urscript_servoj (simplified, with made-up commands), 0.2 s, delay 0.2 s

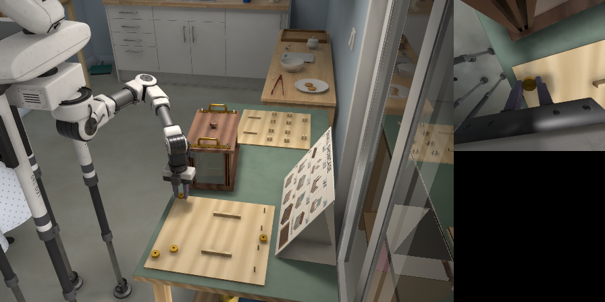R joints -80 89 106 137 102 79 35, 552 70 40, 0 0 -100, 100 -5 0, 27. Torso joints 652. Base. Camera 966 -986 965, -18 82 -55, 98 21 -1
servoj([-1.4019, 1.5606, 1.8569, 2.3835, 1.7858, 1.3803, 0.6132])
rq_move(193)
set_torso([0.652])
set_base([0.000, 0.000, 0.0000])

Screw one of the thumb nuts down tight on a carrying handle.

servoj([-1.4282, 1.6780, 1.6082, 2.4190, 1.5247, 1.4647, 0.6300])
rq_move(254)
